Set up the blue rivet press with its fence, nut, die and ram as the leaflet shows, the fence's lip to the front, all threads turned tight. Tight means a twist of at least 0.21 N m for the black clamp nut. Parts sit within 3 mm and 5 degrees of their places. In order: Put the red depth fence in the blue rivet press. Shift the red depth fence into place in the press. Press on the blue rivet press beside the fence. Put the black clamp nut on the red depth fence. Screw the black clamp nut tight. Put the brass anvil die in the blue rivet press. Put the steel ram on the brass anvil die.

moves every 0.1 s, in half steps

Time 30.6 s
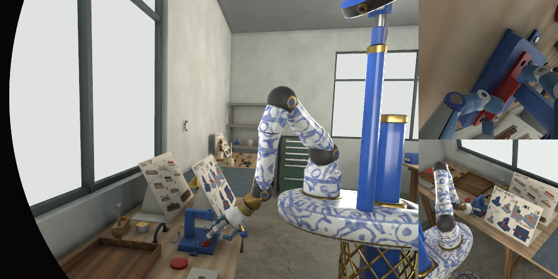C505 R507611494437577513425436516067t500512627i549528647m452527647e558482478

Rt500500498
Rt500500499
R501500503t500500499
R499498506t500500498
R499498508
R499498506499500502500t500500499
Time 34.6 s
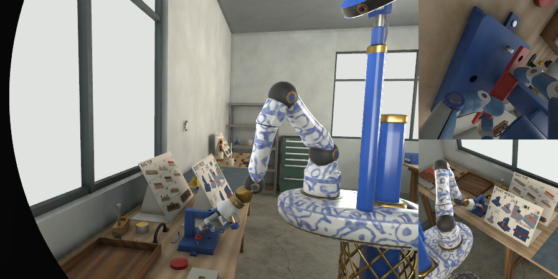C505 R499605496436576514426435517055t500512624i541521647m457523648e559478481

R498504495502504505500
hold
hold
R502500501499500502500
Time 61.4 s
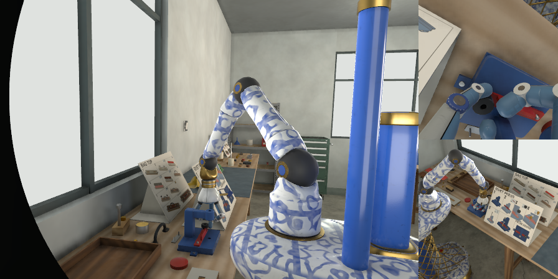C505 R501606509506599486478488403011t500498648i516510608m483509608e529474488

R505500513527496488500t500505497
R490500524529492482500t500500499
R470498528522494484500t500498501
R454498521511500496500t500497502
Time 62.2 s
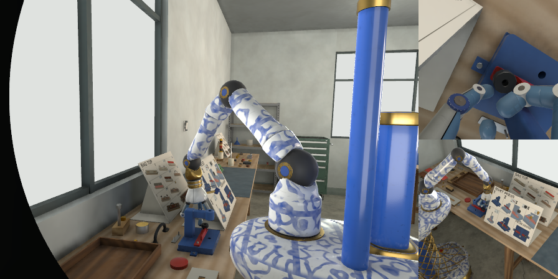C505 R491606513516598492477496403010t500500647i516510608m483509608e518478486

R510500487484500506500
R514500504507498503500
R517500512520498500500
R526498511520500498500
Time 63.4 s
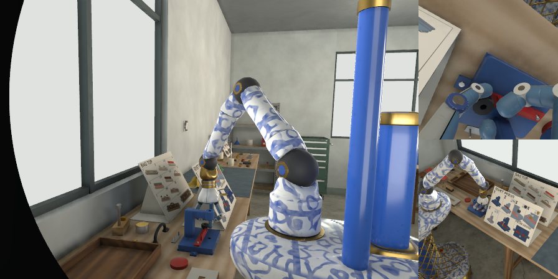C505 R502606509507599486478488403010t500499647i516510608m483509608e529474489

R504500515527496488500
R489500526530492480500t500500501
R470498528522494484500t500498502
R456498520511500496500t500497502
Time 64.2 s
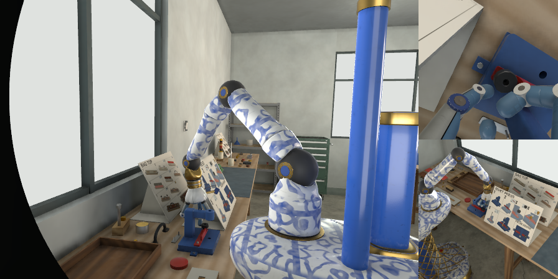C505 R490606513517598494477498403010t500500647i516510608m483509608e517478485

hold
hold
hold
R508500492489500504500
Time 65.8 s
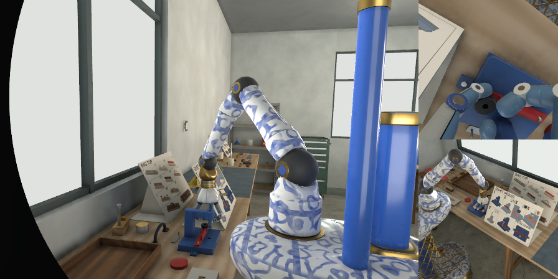C505 R501606509506599487478488403011t500497648i516510608m483509608e529474488

R512500507521496492500t500506497
R496500520529492484500t500501499
R478500530526492481500t500499501
R463498525516498489500t500498501
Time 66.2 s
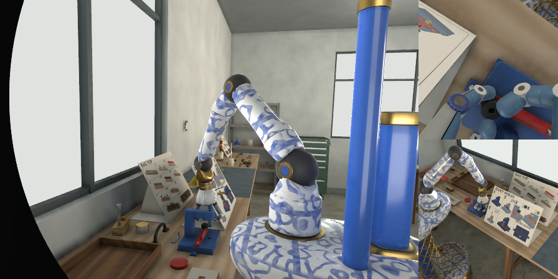C505 R501606513516599503482506402011t500502645i516510608m483509608e519473481

R452498514504504500500t500498501
R454500502488508502500
R462500488473508501500
R485500480469504506500
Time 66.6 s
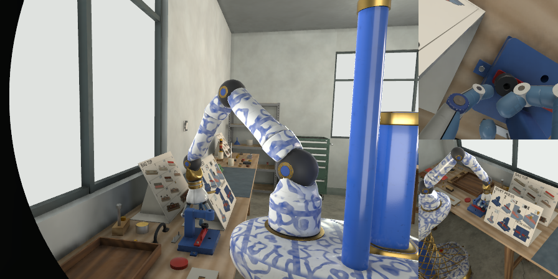C505 R491606513517598495477499403010t500500646i516510608m483509608e517478485

R504500480474500509500
R513500495494500504500
R515500511515500500500
R521500511522498499500
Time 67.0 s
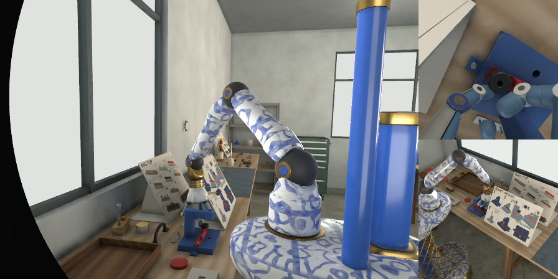C505 R492606512513599490478493403010t500501646i516510608m483509608e520477487

R529498508520498500500t500499501
R532500501512500503500
R531500494505500504500
R527500488493500506500t500503499
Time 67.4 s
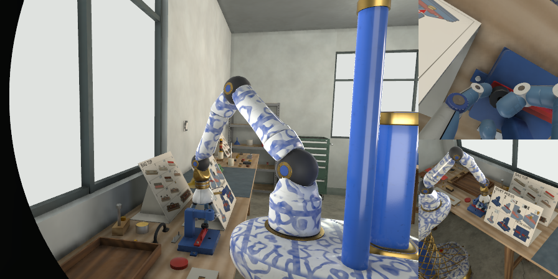C505 R498606513511599500478502402012t500497648i516510608m483509608e521473484

R522500484486500507500t500504498
R515500480480500506500t500505498
R509500480478500506500t500506497
R509500493498500499500t500506497
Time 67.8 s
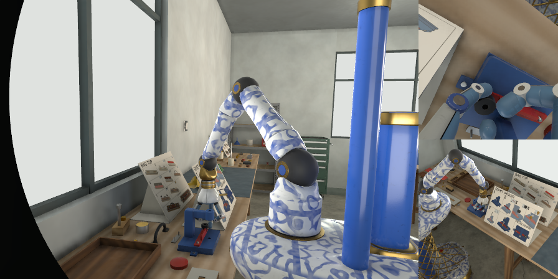C505 R501606509506599486478488403011t500498648i516510608m483509608e529474489

R512500507521498492500t500506497
R497498518529494484500t500501499
R479498528526492481500t500498501
R462500527517496490500
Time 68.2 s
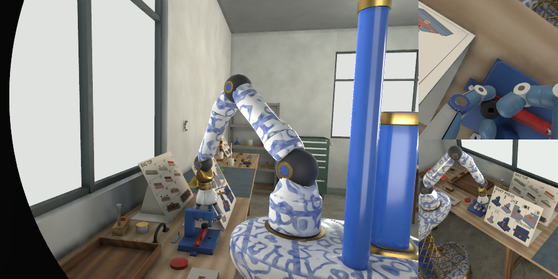C505 R501606513516599503482506402011t500502646i516510608m483509608e519473481

R452500516504504500500t500498501
R454498500488508502500e491520516
R462500488473508501500e505526533
R485500480470504504500
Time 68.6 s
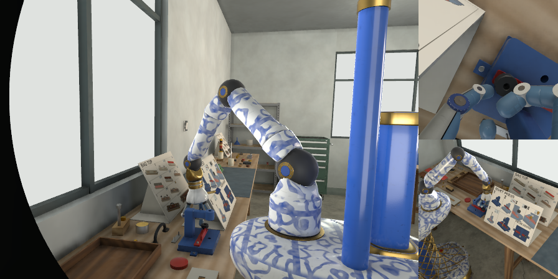C505 R492606514517599498478502402010t500500647i516510608m483509608e516478484

R506500481474500509500
R513500495495500507500
R514500508515500500500
R521500511520498498500
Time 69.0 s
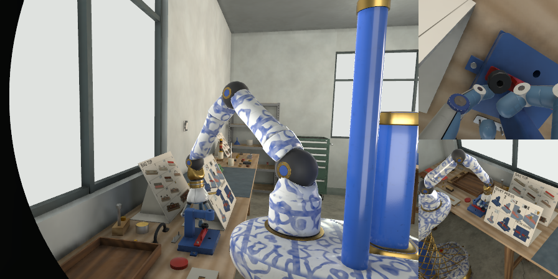C505 R492606512513599491478494403010t500501646i516510608m483509608e519477486

R528500510518498499500
R534500502513500501500
R532498492505500504500
R529500489495500507500
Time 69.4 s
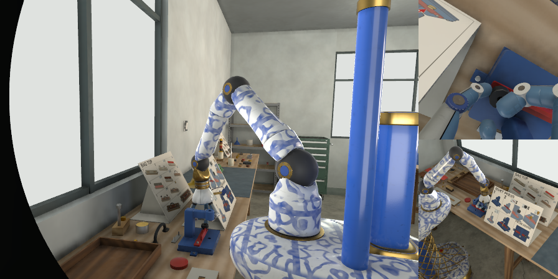C505 R498606513511599500478502402012t500497648i516510608m483509608e521474483

R522500484486500507500t500504498
R515500480479500508500t500505497
R509500480478500506500t500505497
R510500491498500499500t500506497
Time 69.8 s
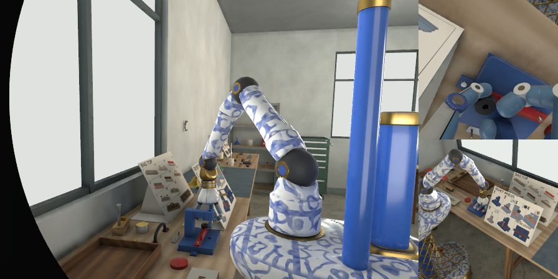C505 R501606509506599486478488403011t500498648i516510608m483509608e529474489

R510500507521498492500t500506497
R498500519529494484500t500501500
R478500530526492481500t500498501
R462498527516496487500
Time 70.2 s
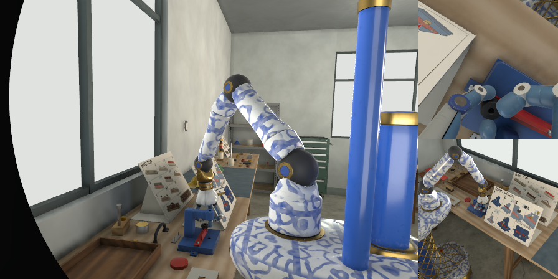C505 R501606513516599503482506402011t500502646i516510608m483509608e518473481

R454498515504504500500
R454500500488508503500
R461500490476508500500
R475500491480504500500
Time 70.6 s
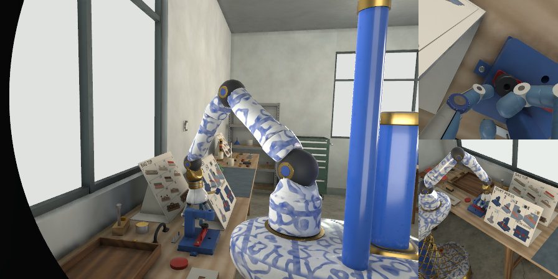C505 R491606514517599496477500403010t500500646i516510608m483509608e516478484

hold
hold
hold
R508498491489500504500
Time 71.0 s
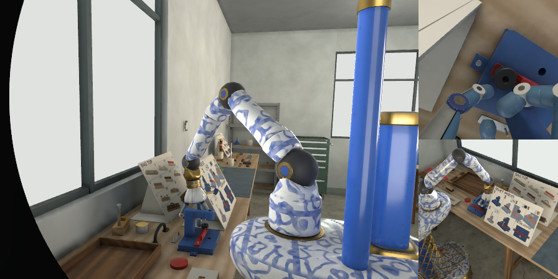C505 R490606513516598492477496403010t500500646i516510608m483509608e517479486

R516498483482500507500
R516498494496500505500
R515500506513498499500
R522500510520498498500
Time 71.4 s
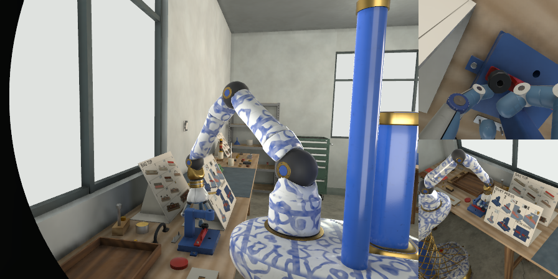C505 R492606512513598488478491403010t500500646i516510608m483509608e520477487

R529500508518500499500
R532500501510500502500t500501500
R529500493503500503500
R525500487495500507500t500503499
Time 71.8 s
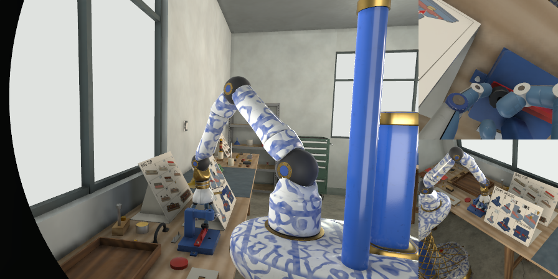C505 R498606513512599499478501402012t500497648i516510608m483509608e521474484

R521500483488500508500t500504498
R516500479480500506500t500506497
R507500479479500504500
R509500493497496497500t500506497
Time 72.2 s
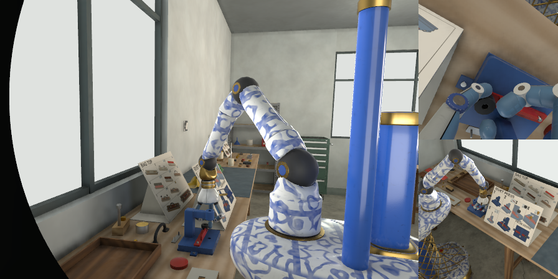C505 R501606509507599486478488403011t500498648i516510608m483509608e529474489

R517500507519492486500t500506497
R499500522528490481500t500502499
R477500534526490481500t500498501
R459500530520500489500
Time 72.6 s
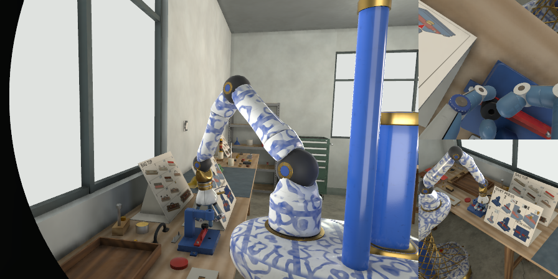C505 R501606514519598503485505401011t500503646i516510608m483509608e518474482

R449498517511510500500
R452498499491512505500
R459500484473508506500t500499500
R484500478466504507500
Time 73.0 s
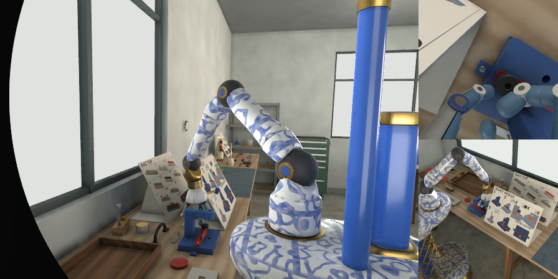C505 R491606514517598496478500403010t500500647i516510608m483509608e516478484

R508500477472502510500
R516498494492498508500
R516500509514498502500
R521500511520498498500
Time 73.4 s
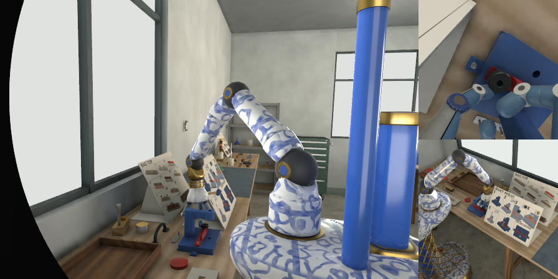C505 R492606512513599490478493403010t500501646i516510608m483509608e520477487

R529498508518500499500
R532500501512500503500
R531500494505500504500
R528500486493500506500t500503499
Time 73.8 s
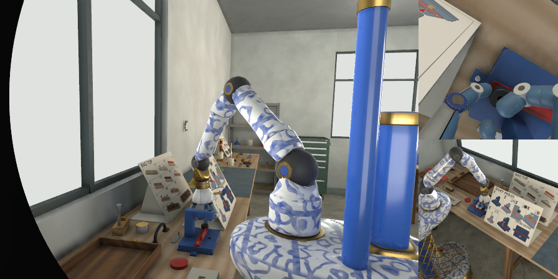C505 R498606513511599499478502402012t500497648i516510608m483509608e521474484

R522500484486500507500t500505498
R515500480480500506500
R507500479479500504500t500507497
R512500492497496497500
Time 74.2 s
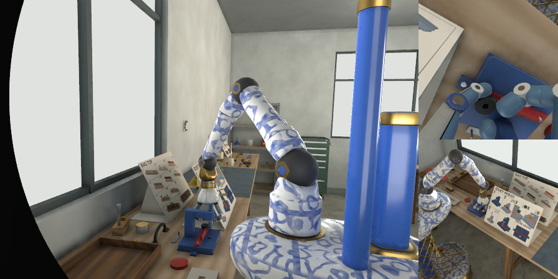C505 R501606510507599488478490403012t500497648i516510608m483509608e529474489

R517500507519492486500t500507497
R499500522528490481500t500502499e432496451
R478500532526490481500t500498501
R459498530520500489500t500497501
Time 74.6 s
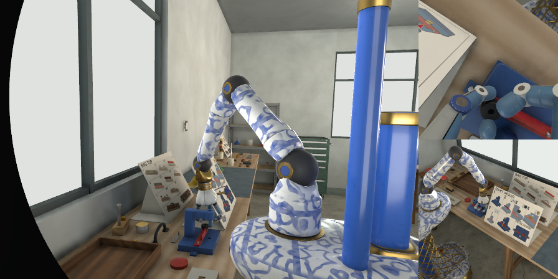C505 R501606513519598502484505401011t500503646i516510608m483509608e518474481

R448498519511510500500t500497501
R451500498491512505500
R459500484473508506500
R485500478468504508500
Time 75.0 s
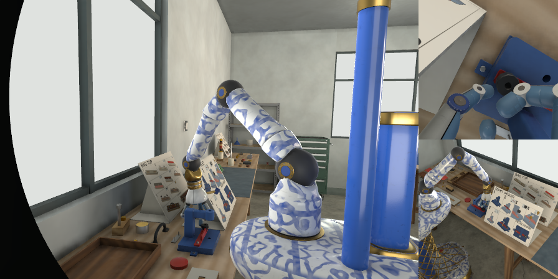C505 R491606514518598496477500403010t500500647i516510608m483509608e515478484

R510500478472500510500
R517498492492498508500
R516500509514498502500
R521500511520500498500
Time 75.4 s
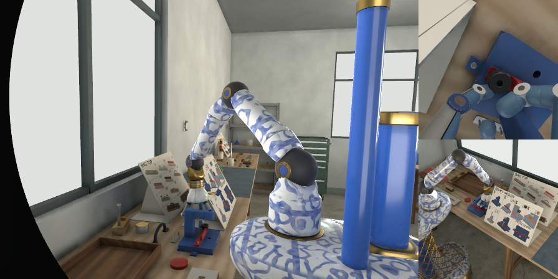C505 R492607512513599490478493403010t500501646i516510608m483509608e520477487

R529498508518500499500
R534498502510500502500
R531498494503500503500t500502499
R527500488496500505500t500504498
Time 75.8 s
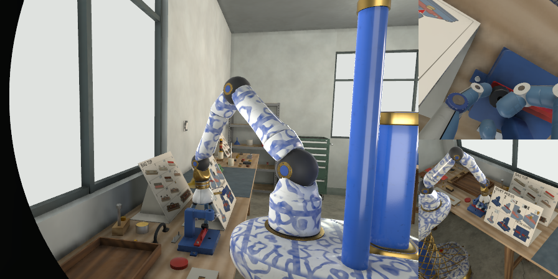C505 R498606513511599498478501403012t500497648i516510608m483509608e521474484

R522500484488500508500
R514500478479500508500t500505497
R509500480478500506500t500506497
R512500492497496497500t500507497
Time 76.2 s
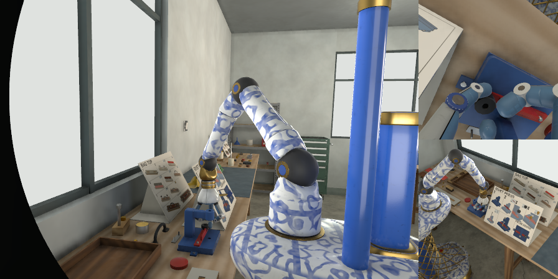C505 R501606509506599486478488403011t500497648i516510608m483509608e529474489

R515500506519490486500
R499500522528488480500t500501499
R479500534527492479500t500498501
R459500530520502489500t500497501
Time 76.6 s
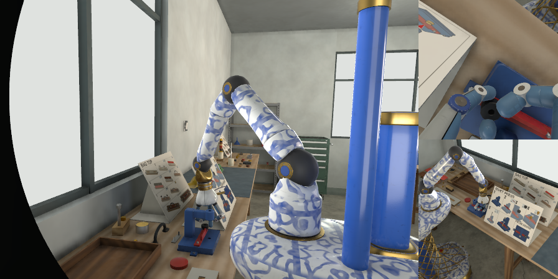C505 R502606512517598500484503401011t500503645i516510608m483509608e518474482

R449498517510510502500t500498501
R452498499491510505500
R458498486474506504500
R474500489479504504500
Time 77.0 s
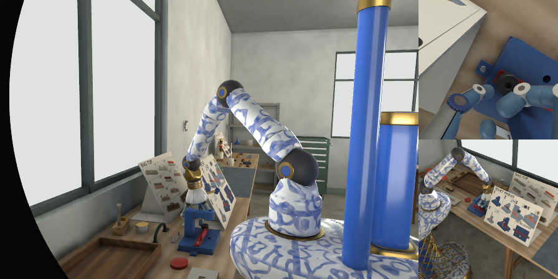C505 R491606514518598496478500402010t500500646i516510608m483509608e515478484

R491500496
hold
hold
R511500490487500505500
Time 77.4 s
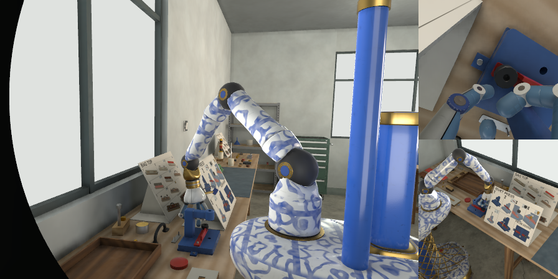C505 R490606513517598493477497403010t500500646i516510608m483509608e516479486

R520500480479500508500
R518500493495500507500
R516500509515498500500
R522500510520498498500
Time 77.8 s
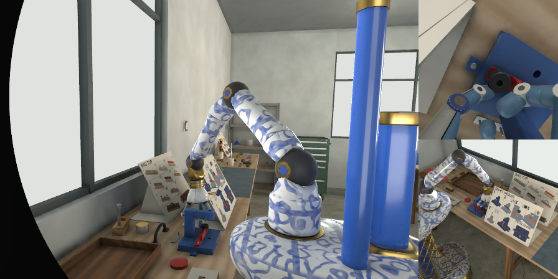C505 R492607512513599490478493403010t500501646i516510608m483509608e520477487

R529498508518498499500
R532500501511500500500
R530500491505500504500
R526500485495500507500
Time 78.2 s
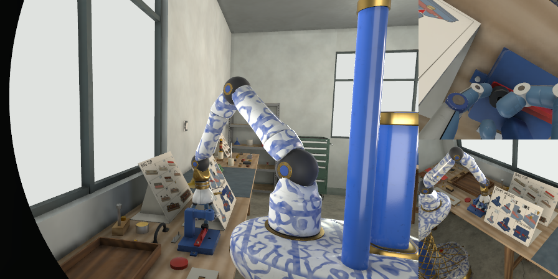C505 R498606513511599499478502402012t500497648i516510608m483509608e521474484

R522500484486500507500t500504498
R512500481480500506500t500505498
R506500481479500504500t500506497
R512500492497496497500t500506497
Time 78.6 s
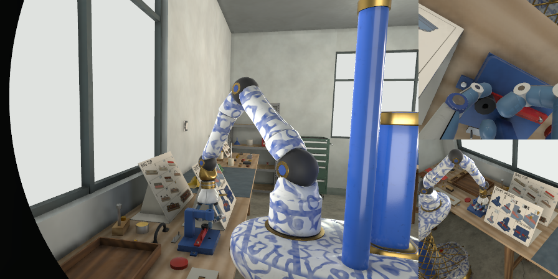C505 R501606509507599486478488403011t500497648i516510608m483509608e529474489

R517500507518492488500t500506497
R499500522528490481500t500502499
R477500534527490479500t500498501
R459500530518500488500
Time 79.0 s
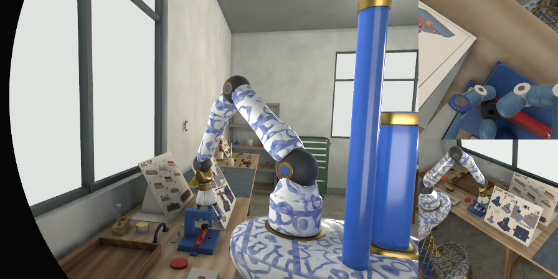C505 R501607514519598503485506401011t500502646i516510608m483509608e518474482

R449498517511510500500
R452498499491512505500
R459498484473508506500
R484500478467504510500
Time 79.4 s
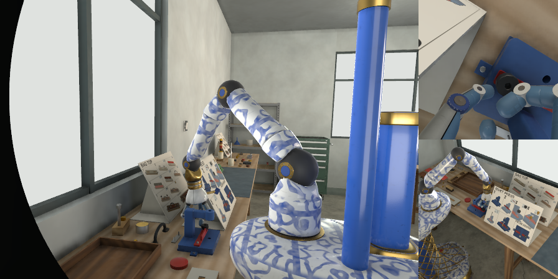C505 R491606514518598496477500403010t500500647i516510608m483509608e516478485

R508500477474500510500
R517500492493498506500
R516500509513500501500
R521500511520500498500
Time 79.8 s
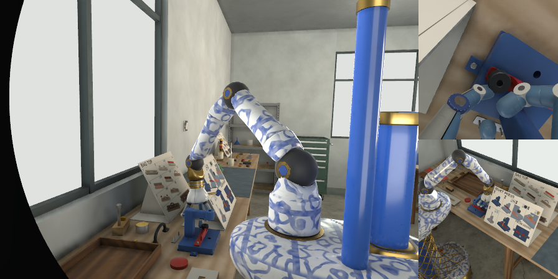C505 R492607512513599490478493403010t500501646i516510608m483509608e520478487

R527498507518498499500
R521500502511498500500
R512500498
hold
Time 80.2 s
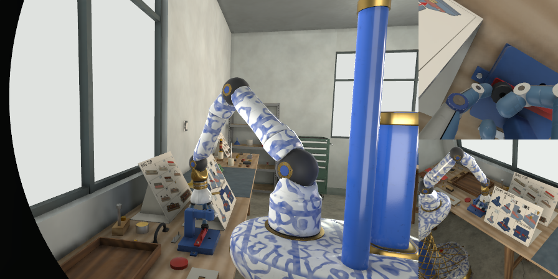C505 R496606514513599499478502402011t500498648i516510608m483509608e520475484

Rt500503499
Rt500504498
R507500494497500501500
R512502492495500502500
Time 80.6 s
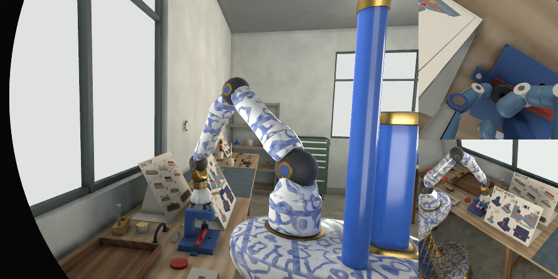C505 R496606514512599499478501402011t500497648i516510608m483509608e520475484

R512502492495500502500t500505497
R510502491495500502500t500507497
Rt500507496
R503500493t500509496
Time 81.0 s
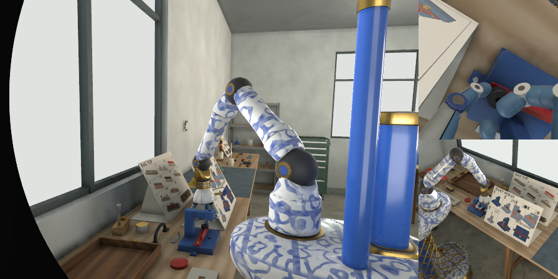C505 R498607513511599496478498402012t500496649i516510608m483509608e523474486

Rt500509495
Rt500510495
Rt500511494
R503502493500500500500
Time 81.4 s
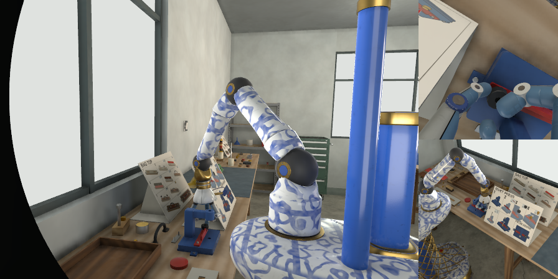C505 R498606513511599496478498402012t500496649i516510608m483509608e523474486

R507502490t500512493
R507500488497500501500t500512493
R503500488495500502500t500513493
R500500489495500502500t500513492
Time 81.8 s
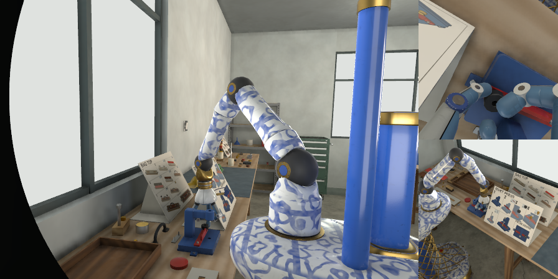C505 R499607512510599495478497403012t500497648i516510608m483509608e524474486

Rt500514492
Rt500514491
Rt500515491
hold
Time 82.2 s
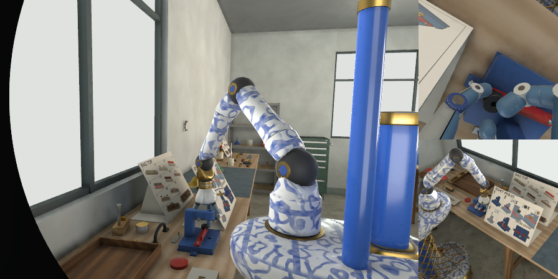C505 R500607512510599494478496403011t500497648i516510608m483509608e525474487

Rt500516491
Rt500516490
R498500490
R498500488497500503500t500517490
